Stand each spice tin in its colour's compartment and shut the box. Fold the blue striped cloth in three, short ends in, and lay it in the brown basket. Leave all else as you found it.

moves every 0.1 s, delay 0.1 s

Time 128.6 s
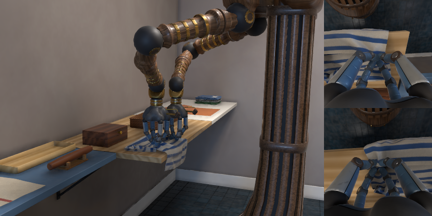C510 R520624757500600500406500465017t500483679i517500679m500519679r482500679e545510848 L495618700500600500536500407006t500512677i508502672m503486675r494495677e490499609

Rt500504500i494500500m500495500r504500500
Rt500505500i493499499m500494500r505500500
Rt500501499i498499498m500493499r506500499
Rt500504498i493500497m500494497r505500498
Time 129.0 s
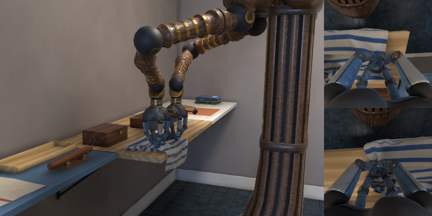C510 R520624757500600500406500465009t500486680i513500681m500515680r485500680e545510848 L495618700500600500536500407006t500512677i508502672m503486675r494495677e490499609

Rt500516491i476500486m500478487r522500487
Rt500526483i462500473m500466474r535500474
Rt500530478i455500464m501460467r542499466
Rt500529479m502466471
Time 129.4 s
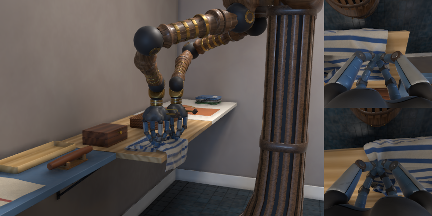C510 R520624757500600500406500465000t500488679i512501680m498505676r487501679e545510848 L495618701500600500536500407006t500512677i508502672m503486675r494495677e490499609

Ri457499465r541499467
hold
hold
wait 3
R502491500 L501491500
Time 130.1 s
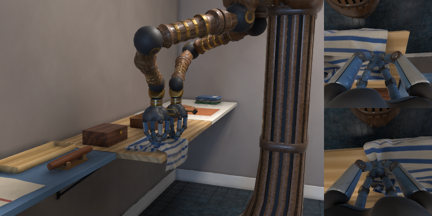C510 R520624757500600499406500465000t500489679i511501680m499505676r487501679e546510848 L495618701500600500536500407006t500512677i508502672m503486675r494495677e490499609

R502477500e496486502 L501482500
R502463500m501470474e495476505 L502472500
R503454500e496472507 L504466500500500499500
R505450500500499499500e497471507 L506461499499499499500
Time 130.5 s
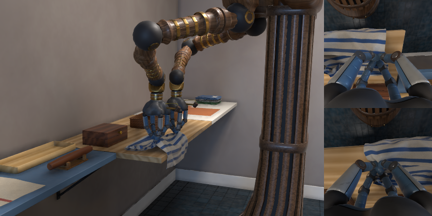C510 R520612757500600500406500465000t500489678i510500680m499503674r487502679e545504850 L495609700500600500536500407006t500512677i508502672m503486675r494495677e489495607

R506450499500499498500e497470507 L508458498499499498500
R507451499499499498500m501470475e499472506 L509455497499499498500
R508451499499498497500e500471507 L510453496499499497500
R508451498499498497500 L511452497499498497500
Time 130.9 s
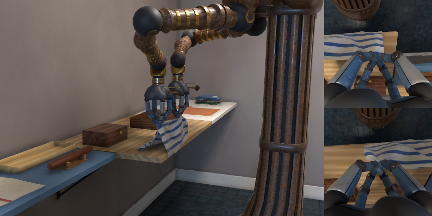C510 R523590756502600499407501463000t500489678i511500680m499503674r487502679e544492853 L498590699502600499537498407006t500512677i508502672m503486675r494495676e489483604

R508451498499498497500 L512451496498498497500
R509451498499498496500 L513451496498498497500e503467497
R511452498499498496500 L514452496498499496500e505468494
R516455496498499495500 L518455494498499494500e507470495
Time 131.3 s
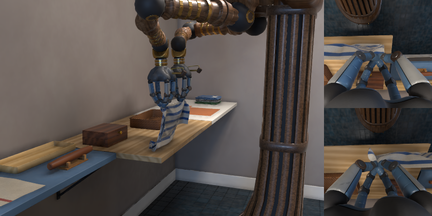C510 R526569755506600497408505460000t500489678i511500680m499503674r487502679e544479856 L503569697506600497539495408006t500512677i508502672m504486675r494495676e491468601

R522459493497499492500 L524459492497499492500e507474495
R527464490497499490500 L529465490496499490500e506480496
R531473489496499489500 L532473489496499489500m496532476e505488497
R528482490496500490500 L527482491496500490500e502495498
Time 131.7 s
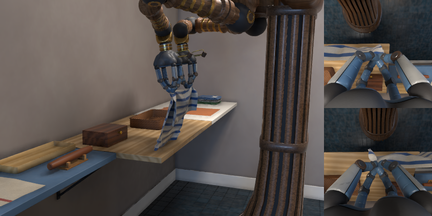C510 R536552751517598493410513459000t500489678i511500680m499503674r487502679e545472857 L514552693517598493540487409006t500512678i508502672m504486675r494495676e495456598

R520490493497500492500 L520490494497500492500e500499500
R511496497 L512496497498500495500
L505498500
R502499500500500498500
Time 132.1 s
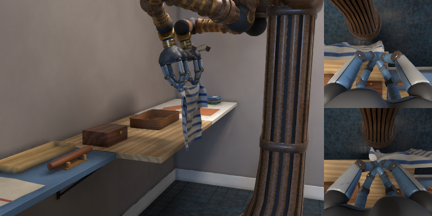C510 R543548748526596490411519458000t500489678i511500680m499503674r487502679e545473857 L521548690526596490538480410006t500512678i508502672m505486675r494495676e496454597

hold
Lm492528478
R502500501
Lt500502502i509499507m492493505r496503504
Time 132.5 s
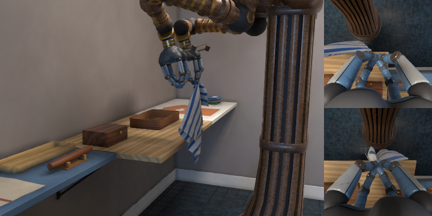C510 R543548748527596490412521458000t500489678i511500680m499503674r487502679e545473857 L521548690526596490538480410002t500510677i508502672m508489674r496497675e496454597

Lt500499502i506498507m492496506r498503504
Lt500497501m493498504
Lt500493499i499499502m497504501
Lt500493498i495500500m499507499
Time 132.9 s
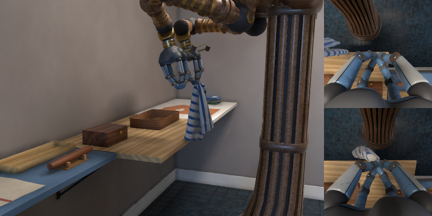C510 R543548748527596490412521458000t500489678i511500680m499503674r487502679e545473857 L521548690526596490538480410010t500513681i514500679m501483680r493498679e496454597

Li494500500m499508499
Li494500499m499509498
Li497500498m499506497r502502498
Lt500491495i493500495m499510494r506501496
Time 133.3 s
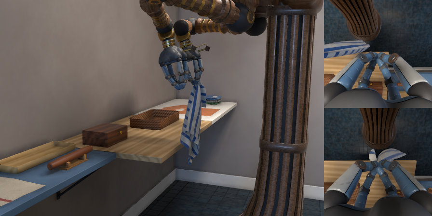C510 R543548748527596490412521458000t500489678i511500680m499503674r487502679e545473857 L521548690526596490538480410007t500512681i511500681m501485682r493498680e496454597

Li493500496
Lt500492496m499509495
Lr505501497
Lt500493496m499508495
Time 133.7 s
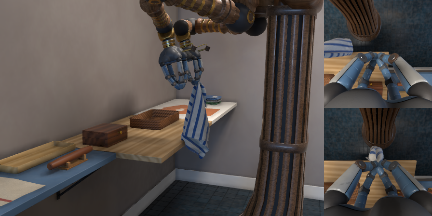C510 R543548748527596490412521458000t500489678i511500680m499503674r487502679e545473857 L521548690526596490538480410006t500511681i511499680m502486681r493498679e496454597

hold
Lm500508496
hold
hold
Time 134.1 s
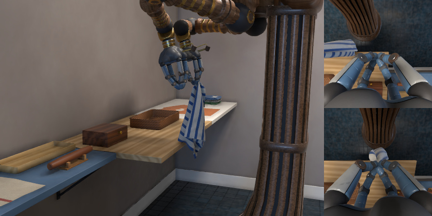C510 R543548748527596490412521458000t500489678i511500680m499503674r487502679e545473857 L521548690526596490538480410007t500511681i511499680m502485681r493498679e496454597

Lt500494497r504501498
Li494500497m500508496
hold
Lt500494496r504500497
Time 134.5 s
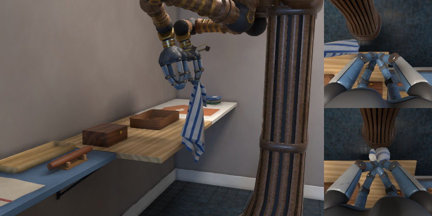C510 R543548748527596490412521458000t500489678i511500680m499503674r487502679e545473857 L521548690526596490538480410007t500511681i511499680m502485681r493498679e496454597

hold
Lm500507496
Lt500495497r503500498
Lm500507496
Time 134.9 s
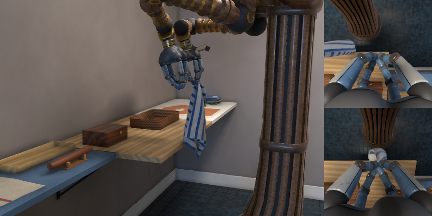C510 R543548748527596490412521458000t500489678i511500680m499503674r487502679e545473857 L521548690526596490538480410007t500511680i511499680m502485681r493497678e496454597

hold
hold
Lr503501498
hold
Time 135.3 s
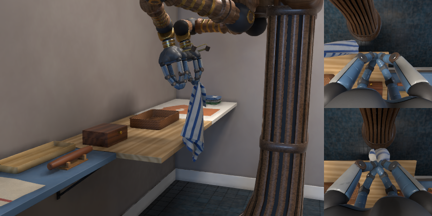C510 R543548748527596490412521458000t500489678i511500680m499503674r487502679e545473857 L521548690526596490538480410007t500512680i511499680m502485680r493497678e496454597

Lm501506496
Lt500495497
hold
Li495499497
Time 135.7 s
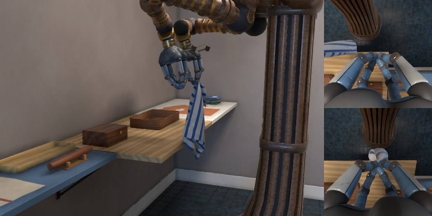C510 R543548748527596490412521458000t500489678i511500680m499503674r487502679e545473857 L521548690526596490538480410007t500512680i511500680m503485680r493498678e496454597

hold
Lr502500498
hold
hold
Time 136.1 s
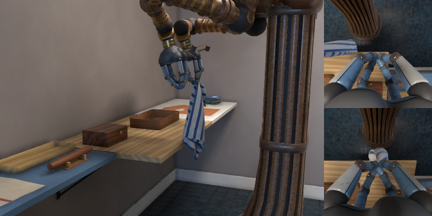C510 R543548748527596490412521458000t500489678i511500680m499503674r487502679e545473857 L521548690526596490538480410007t500512680i511499679m503485680r493497677e496454597

Lt500496497
hold
hold
hold
